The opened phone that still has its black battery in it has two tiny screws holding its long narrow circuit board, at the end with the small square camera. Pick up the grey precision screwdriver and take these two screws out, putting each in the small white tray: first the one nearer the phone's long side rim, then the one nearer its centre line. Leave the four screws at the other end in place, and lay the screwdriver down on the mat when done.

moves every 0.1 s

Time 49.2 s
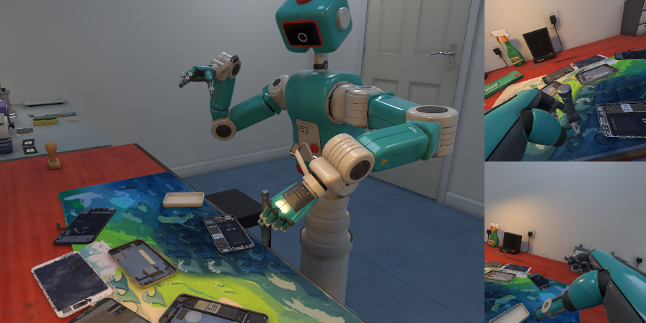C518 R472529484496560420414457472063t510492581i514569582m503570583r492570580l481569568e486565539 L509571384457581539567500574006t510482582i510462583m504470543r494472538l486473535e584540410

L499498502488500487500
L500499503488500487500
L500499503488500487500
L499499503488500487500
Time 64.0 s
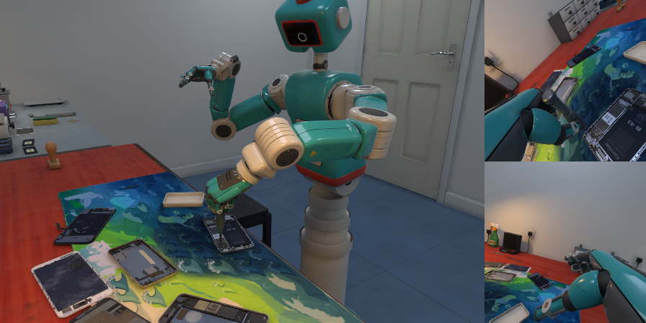C518 R472529484496560420414457472063t510492581i514569582m503570583r492570580l481569568e486564539 L490569392489593534598504520005t510480582i510460583m504470543r494472537l486473535e557540410

L501501502
L501502502
hold
hold
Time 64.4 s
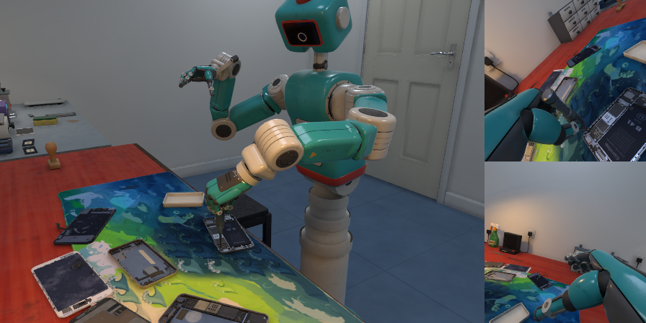C518 R472529484496560420414457472063t510492581i514569582m503570583r492570580l481569568e486564539 L490570392489593534598504520005t510480582i510460583m504470543r494472537l486473535e557541410

hold
hold
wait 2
L502500501500493501500
L502500502500485501500
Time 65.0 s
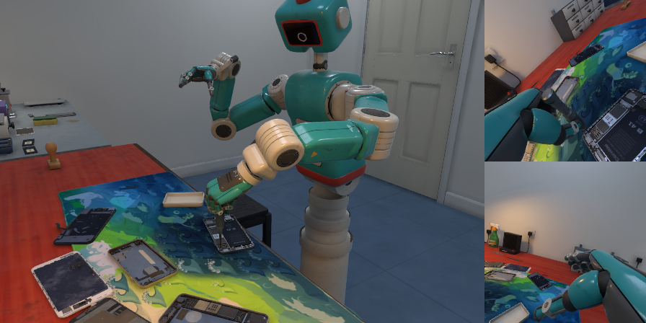C518 R472529484496560420414457472063t510492581i514569582m503570583r492570580l481569568e486564539 L490570392487593533596504527005t510480582i510460583m504470543r494472538l486473535e558541410

L502500502500481500500
L501500502500480500500
L501500501500480500500
L502500501500480500500e507493499
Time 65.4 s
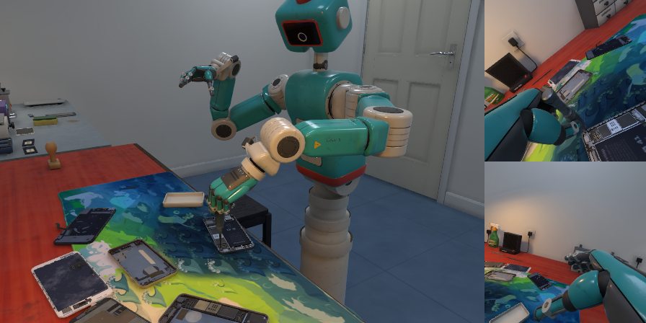C518 R472529484496560420414457472063t510492581i514569582m503570583r492570580l481569568e486564539 L490570392478593528585504553005t510480582i510460583m504470543r494472537l486473535e564540409

L502500502500480500500
L501500502500481500500
L501500502500481501500
L501500501500480501500t500491497i502510497
